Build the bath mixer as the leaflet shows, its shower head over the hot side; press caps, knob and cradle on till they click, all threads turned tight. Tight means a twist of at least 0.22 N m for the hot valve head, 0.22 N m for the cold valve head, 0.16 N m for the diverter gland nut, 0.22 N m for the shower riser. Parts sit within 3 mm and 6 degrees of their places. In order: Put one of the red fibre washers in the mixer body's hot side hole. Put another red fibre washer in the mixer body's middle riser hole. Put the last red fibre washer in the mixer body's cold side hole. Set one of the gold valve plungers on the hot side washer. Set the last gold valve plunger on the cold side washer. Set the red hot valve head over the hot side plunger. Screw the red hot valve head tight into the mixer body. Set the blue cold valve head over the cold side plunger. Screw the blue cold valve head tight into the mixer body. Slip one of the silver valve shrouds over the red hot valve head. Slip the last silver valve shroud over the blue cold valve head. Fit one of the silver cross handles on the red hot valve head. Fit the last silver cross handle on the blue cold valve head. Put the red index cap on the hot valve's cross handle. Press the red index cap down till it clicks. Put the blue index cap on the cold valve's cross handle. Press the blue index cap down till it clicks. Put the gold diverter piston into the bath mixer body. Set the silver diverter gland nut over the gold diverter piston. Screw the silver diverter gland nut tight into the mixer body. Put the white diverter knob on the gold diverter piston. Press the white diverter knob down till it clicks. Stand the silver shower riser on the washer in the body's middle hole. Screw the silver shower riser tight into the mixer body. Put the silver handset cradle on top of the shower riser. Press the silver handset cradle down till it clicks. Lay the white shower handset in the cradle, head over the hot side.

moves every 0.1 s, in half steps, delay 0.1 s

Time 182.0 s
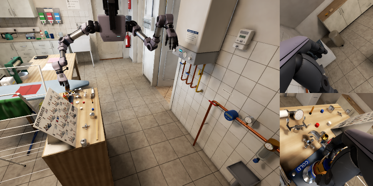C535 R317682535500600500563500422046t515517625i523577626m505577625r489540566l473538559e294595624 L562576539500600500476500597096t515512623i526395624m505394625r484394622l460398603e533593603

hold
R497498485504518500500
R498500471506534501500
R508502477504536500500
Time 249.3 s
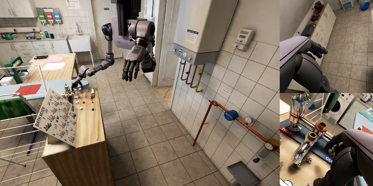C535 R341691535503599485409496459043t515510624i525591625m505544574r489540566l473537560e414642616 L490576402500600500552500586096t515512623i526395624m505394625r484394622l460398603e515593468

R493514491489508497500t500509500i499489500
R493514490489508497500t500507500i499489500
R493514490491508498500t500506500i499489500
R493514490491508498500t500507500i499489500
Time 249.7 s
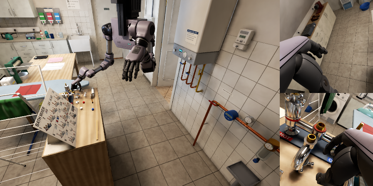C535 R339694532504597476406495466023t515522624i523577626m505544574r489540566l473537560e413642615 L490576402500600500552500586096t515512623i526395624m505394625r484394622l460398603e515593468

R493514491489508499500t500507500i499489500
R494512493491506498500t500502499i500497499m500500499l500500499
R496508495t500507498i499493498m500500497r500500497l500500498
R499502496498502499500t500501500i500498500m500499500r500499500l500501500
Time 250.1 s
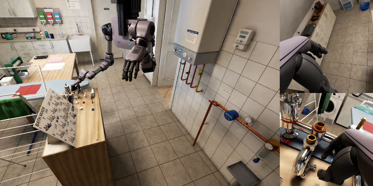C535 R338697530504595469404495471012t515528624i522566625m505544574r489540566l473537559e413642614 L490576402500600500552500586096t515512623i526395624m505394625r484394622l460398603e515593468

Ri500499500m500500501r500499500
Rt500503500i500497500m500500499r500500499l500500499
R500502500t500500501i500500501m500500501r500501501l500499500
R504512493t500501500i500499500r500501501
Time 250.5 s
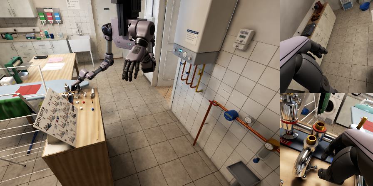C535 R338697530504595469404495472007t515531624i522563625m505544573r489540565l473538559e413642614 L490576402500600500552500586096t515512623i526395624m505394625r484394622l460398603e515593468

R506522484t500505499i499495499m500500499r500500499l500500499
R507526481t500499500i500500501m500500501r500500501l500500501
R504524484i500501501
R504522491m500500501r500500501l500500501
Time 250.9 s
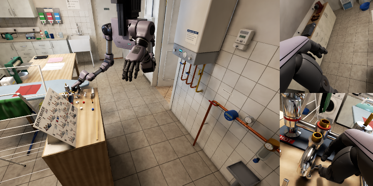C535 R339701528504595469404495472003t515533624i522560625m505544573r489540565l473537558e414643611 L490576402500600500552500586096t515512623i526395624m505394625r484394622l460398603e515593468

R502520493
hold
hold
hold
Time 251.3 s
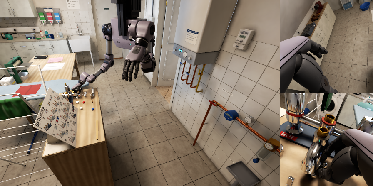C535 R339704526504595469404495471008t515530624i522563626m505544574r489540566l473537559e414643608 L490576402500600500552500586096t515512623i526395624m505394625r484394622l460398603e515593468

Rt500502500i500497500
Rt500505500i499494500
R500502500
Rt500505500i500493500
R500502500t500505500i500493500
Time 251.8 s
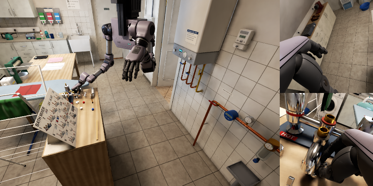C535 R339704526504595469404495472002t515533625i521558626m505544574r489540566l473537559e414643608 L490576402500600500552500586096t515512623i526395624m505394625r484394622l460398603e515593468

Rt499505500i499493499
Rt500505500
Rt500504499i500494498
Rt500508497i499491497m500500498r500500498l500501498
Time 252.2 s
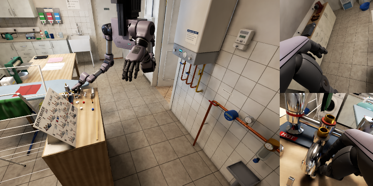C535 R339704526504595469404495472000t515536625i521553626m505544574r489540566l473537559e414643608 L490576402500600500552500586096t515512623i526395624m505394625r484394622l460398603e515593468

Rt501510496i499489496m500500497r500500497l500500497
R501502504t501511496i499489496m500500497
R500502515501494502500t502510497i499489496m500500497r500500497l500500498
R499502527501488502500t502508498i499490497m500500497r500500497l500500498
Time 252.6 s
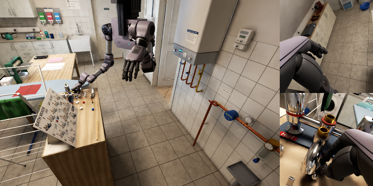C535 R339704526504595469404495472000t514537624i521552626m505544572r489540563l473538557e414643608 L490576402500600500552500586096t515512623i526395624m505394625r484394622l460398603e515593468

R498502536500486500500t502507498i499491497m500500497l500500498
R498502536499486498500t502508498m500500497r500500497l500500498
R498502536500486500500t502510497i499491497m500500497l500501498
R498502536500484500500m500500497r500501497l500501498
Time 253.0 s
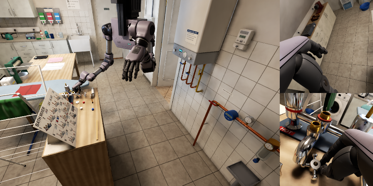C535 R339704533507595469408494462000t515536625i521551626m505544567r489540560l473538554e411642618 L490576402500600500552500586096t515512623i526395624m505394625r484394622l460398603e515593468

R500502535500484500500m500500497l500501498
R498502538502484499500r500501498l500501498
R500502535502486499500m500501498r500501499
R499502532500488500500
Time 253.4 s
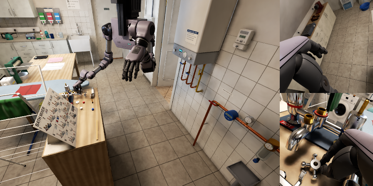C535 R339704540510595470413494452000t515536625i521551626m505544564r488541557l473539552e408639627 L490576402500600500552500586096t515512623i526395624m505394625r484394622l460398603e515593468

R499502519500492500500
Rr500501499l500501499
hold
hold
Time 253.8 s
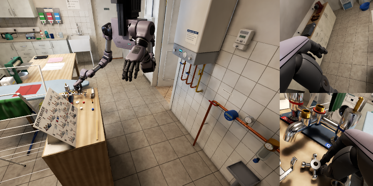C535 R339704544511595471415494448000t514536625i521551626m505545563r488542556l472539551e406638629 L490576402500600500552500586096t515512623i526395624m505394625r484394622l460398603e515593468

Rt501505499i499495499
R500500500t500499500i500501500r500499501l500499501
hold
hold
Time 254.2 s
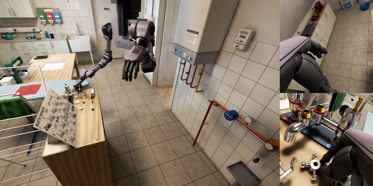C535 R338704544512595471415494448000t514534625i521551626m505545563r488542556l472539551e406638629 L490576402500600500552500586096t515512623i526395624m505394625r484394622l460398603e515593468

Rt500500499i500502501
R502498499t500500499i500503501
R502486499t501496499i501508500m500500501
R500470500t501492500i501515499m500499505r500499504l500499504
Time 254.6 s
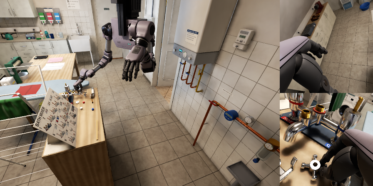C535 R339704544512595471415495448000t514533624i521552626m505545563r488542557l472539551e406638629 L490576402500600500552500586096t515512623i526395624m505394625r484394622l460398603e515593468

R499448496t501492500m500498507r500499505
R501434496t500496501i501508500m500499507r500498506l500499505
R503426495t500501500m500500506r500499505l500499504
R501424496r500500504l500499504
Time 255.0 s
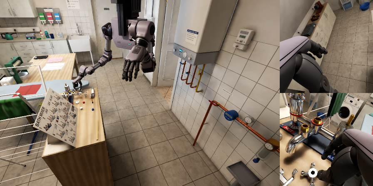C535 R339691543511595471415494448013t515526625i522565626m505543571r489540563l473538557e404636635 L490576402500600500552500586096t515512623i526395624m505394625r484394622l460398603e515593468

R499422498t500503500i500499500
R500426500m500500501
R500436500m500500501r500500501
R499454498
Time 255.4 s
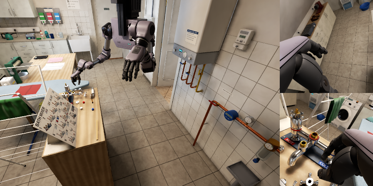C535 R339675543511595471415494448010t515529625i522564626m505543574r489540565l473537559e398632640 L490576402500600500552500586096t515512623i526395624m505394625r484394622l460398603e515593468

R500476500
hold
R500500500
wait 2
Rt500496501i501506502m500500504
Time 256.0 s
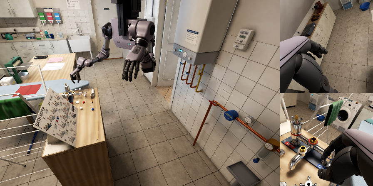C535 R339672543511595471415494448010t515529625i522564626m505543574r489540566l473537559e396631641 L490576402500600500552500586096t515512623i526395624m505394625r484394622l460398603e515593468

Rt500483502i502519503m500505522
Rt500469501i503531501m500528544
Rt500465498i503533497m500552545
Rt500474496i502523496m500556528
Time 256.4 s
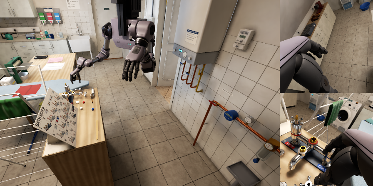C535 R339672543512595471415494448064t515501626i525594628m505567617r489540566l473537559e396631641 L490576402500600500552500586096t515512623i526395624m505394625r484394622l460398603e515593468

Rm500539508
Rm500518500
hold
hold
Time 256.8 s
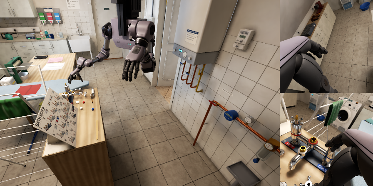C535 R339672543512595471415494448096t515488623i526605625m505606625r489540566l473537559e396631641 L490576402500600500552500586096t515512623i526395624m505394625r484394622l460398603e515593468

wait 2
R505522496508488506500t500508502i500497501m500497500
R510550491518474512500t500512502i499493501m500493500
R517574487525462516500t500514501i499490501m500490500
R519584486531458520500t500511500i499491500m500489500
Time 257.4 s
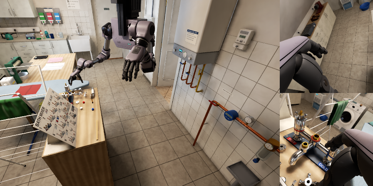C535 R340679542509598480422495437089t515497625i525599627m505602625r489540566l473537559e401635634 L490576402500600500551500586096t515512623i526395624m505394625r484394622l460398603e515593468

R518576489528462519500t500502500m500489500
R514552490520472513500t500502500i500495499m500495500
R505528496512484507500i500498499m500496500
Ri500497500
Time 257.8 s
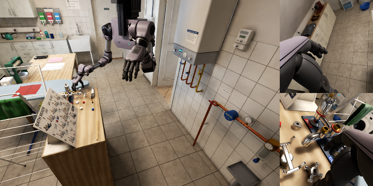C535 R343692541501600498439499421074t515502625i525591626m505591625r489540566l473537559e407639625 L490576402500600500552500586096t515512623i526395624m505394625r484394622l460398603e515593468

Rt500503500i500501500m500496500r500500499
Rt500500499i500499500m500499500r500499500
R500502500t500502500i500499500m500499500r500499500
R500516500t500499500m500501500r500500501
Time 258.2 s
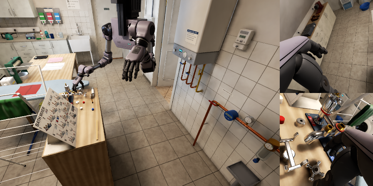C535 R343694541500600500441500419068t515505624i524589626m505588625r489540566l473537559e407640624 L490576402500600500552500586096t515512623i526395624m505394625r484394622l460398603e515593468

R501532502
R502540501500502500500
R502540501
R500534500
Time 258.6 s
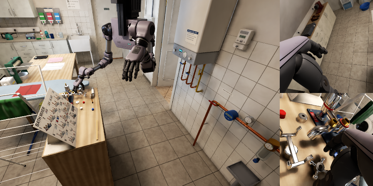C535 R343700541500600500440500420069t515504624i524588626m505589625r489540566l473537559e408640623 L490576402500600500552500586096t515512623i526395624m505394625r484394622l460398603e515593468

R500526500
R500514500
hold
hold
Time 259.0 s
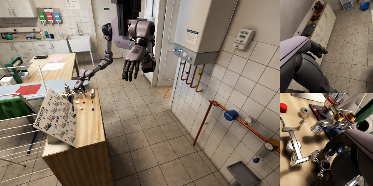C535 R343705541500600500440500420069t515504624i524588626m505589625r489540567l473537559e409641621 L490576402500600500552500586096t515512623i526395624m505394625r484394622l460398603e515593468

Rt500501500i500499500m500498500
Rt500505500i500496500m500495500
hold
Ri500496500m500495500
Rt500504500i500496500m500495500
Rt500504500i500496500m500495500
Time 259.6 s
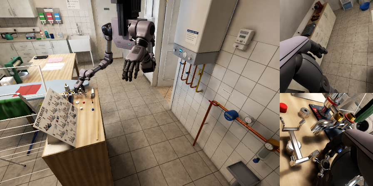C535 R344705541500600500440500420059t515509624i524584626m505583625r489540567l473537559e409641621 L490576402500600500552500586096t515512623i526395624m505394625r484394622l460398603e515593468

Rt500504500i500495500m500495500
Rt500504500i500495500m500495500
Rt500499500i500495500m500499500
Rt500501500i500499500
Rt500507499i500498499m500498499r500500498l500500499
Rt501509499m500497499r500500497l500500497
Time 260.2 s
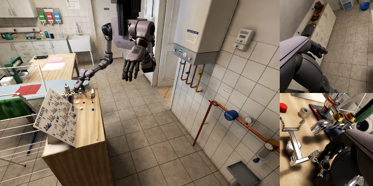C535 R344705541500600500440500420053t515511624i523579626m505579625r489540566l473537559e409641621 L490576402500600500552500586096t515512623i526395624m505394625r484394622l460398603e515593468

R500498500t501509499i500497499m500496499
R500480500i500496500r500500497
R498456499t500507500i500495500r500500497l500500498
R489432497500506500500l500500498
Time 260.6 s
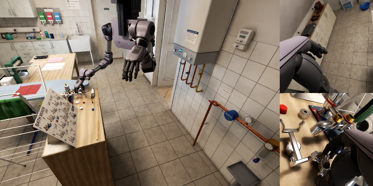C535 R344700541500600500440500420051t515513624i523579625m505579625r489540562l473537556e409640622 L490576402500600500552500586096t515512623i526395624m505394625r484394622l460398603e515593468

R477416494500512500500r500500497l500500498
R468402490500520500500
R459396489500524500500r500501497l500501498
R453394488500528500500
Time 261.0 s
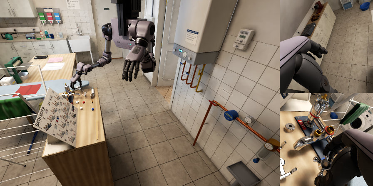C535 R339684540500600500432500427051t515512624i523579625m505578625r489540559l473537554e405639623 L490576402500600500552500586096t515512623i526395624m505394625r484394622l460398603e515593468

R446398486500534500500
R430418480500544500500r500501499l500501499
R419444477500550500500
R423468478502546499500
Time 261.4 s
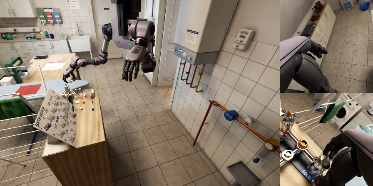C535 R326665536500600499415500448051t515512624i523579625m505578625r488541558l473539553e394638616 L490576402500600500551500586096t515512623i526395624m505394625r484394622l460398603e515593468

R444490485502536501500
R471500492501520502500
hold
hold
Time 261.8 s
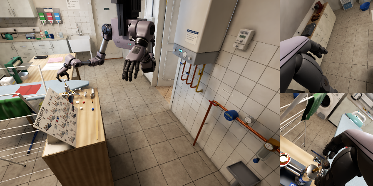C535 R316662534500600500405500467051t515512624i523579625m505578625r488542557l473539552e388637604 L490576402500600500552500586096t515512623i526395624m505394625r484394622l460398603e515593468

hold
R500518500500502500500
R499532502
R501538502502502499500
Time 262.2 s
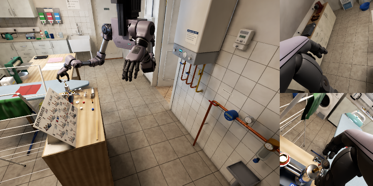C535 R316665534500600500405500468051t515512624i523579625m505578625r488542557l473539552e389637604 L490576402500600500552500586096t515512623i526395624m505394625r484394622l460398603e515593468

R501532502
R500528500
R500528500
R500528500
